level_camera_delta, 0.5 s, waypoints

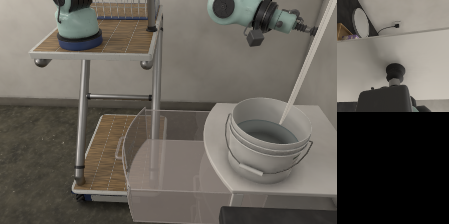R 306 192 532, 86 15 -49, 15 -99 -4, 0. Camera 769, 0 59 81, 100 0 0

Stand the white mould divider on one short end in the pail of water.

R514620497496498499500
